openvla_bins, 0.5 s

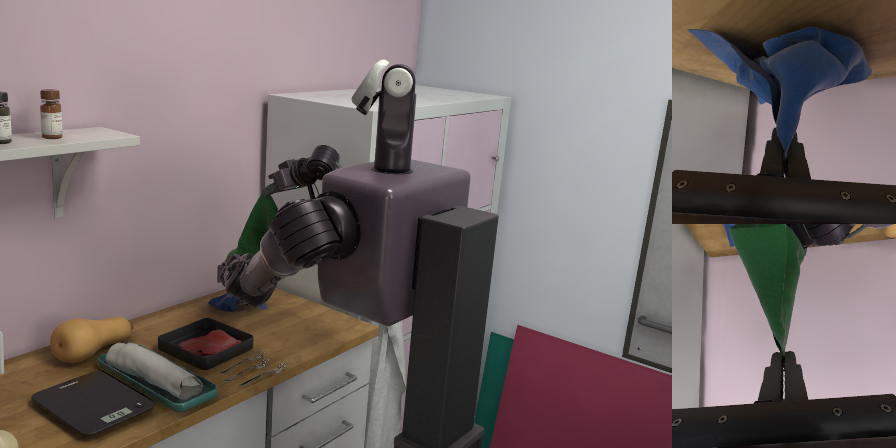R -174 -85 1890, -69 29 66, -64 17 -75, 2. L -282 149 2104, -15 12 98, -99 -2 -15, 2. Base. Camera 1708, 6 -96 -27

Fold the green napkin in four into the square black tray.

129 127 127 129 127 130 0 128 130 129 126 128 128 0 128 128 128
